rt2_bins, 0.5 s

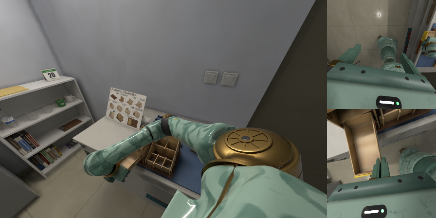R 412 -170 115, 7 -34 -94, -99 -17 -1, 2. L 402 219 461, 0 0 -100, 0 -100 0, 110. Base. Head -51 33. Camera 95 -70 662, 52 -66 -54, -78 -62 0

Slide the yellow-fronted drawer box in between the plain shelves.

0 123 113 115 103 124 143 254 128 128 128 128 128 128 0 128 128 128 128 128
